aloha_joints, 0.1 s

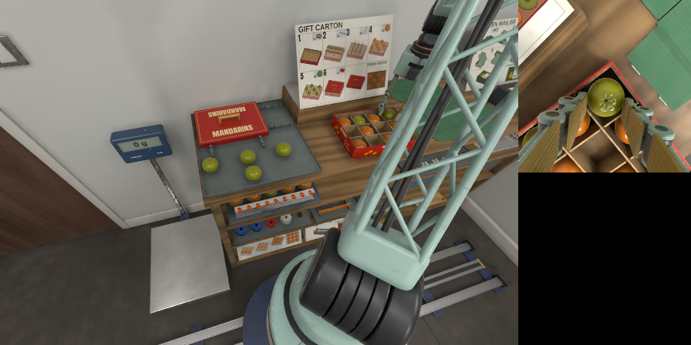R joints 61 39 98 0 43 5, 417 -699 68, 0 0 -100, -91 -41 0, 51. Torso joints 78. Camera 44 171 640, 53 -32 -79, -52 -86 0
[1.065, 0.684, 1.711, -0.001, 0.744, 0.079, 0.29, 0.078]

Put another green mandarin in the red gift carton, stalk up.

[1.065, 0.683, 1.711, -0.001, 0.745, 0.080, 0.27, 0.078]
